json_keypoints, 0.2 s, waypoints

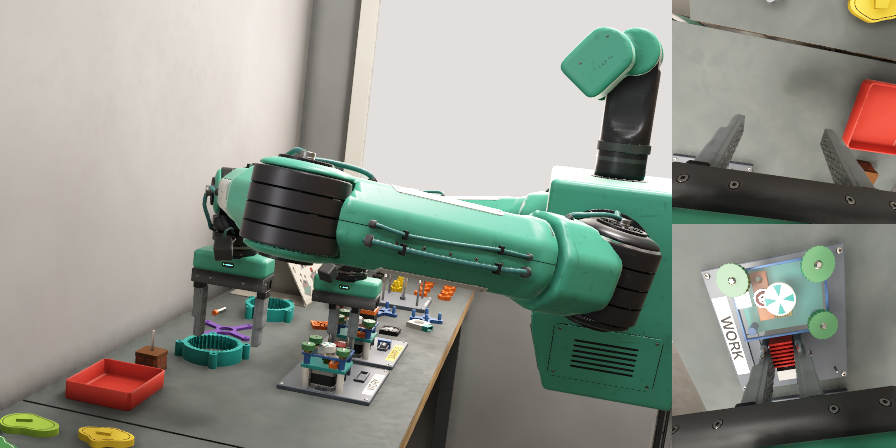R 461 -88 64, 0 0 -100, 100 1 0, 21. L 578 162 129, 0 0 -100, 100 0 0, 80. Base. Camera 155 1282 493, 24 -96 -15, -96 -25 10
{"right": {"points": [460.7, -87.6, 184.1, 440.5, -87.9, 64.0, 481.4, -87.7, 64.1]}, "left": {"points": [577.1, 161.4, 248.6, 627.7, 161.5, 128.8, 527.7, 161.6, 128.3]}, "base": [0.0, 0.0, 0.000]}

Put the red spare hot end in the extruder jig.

{"right": {"points": [460.9, -88.2, 183.3, 433.1, -88.4, 63.3, 489.0, -88.0, 63.4]}, "left": {"points": [577.1, 161.8, 248.5, 627.7, 161.8, 128.7, 527.7, 161.9, 128.2]}}
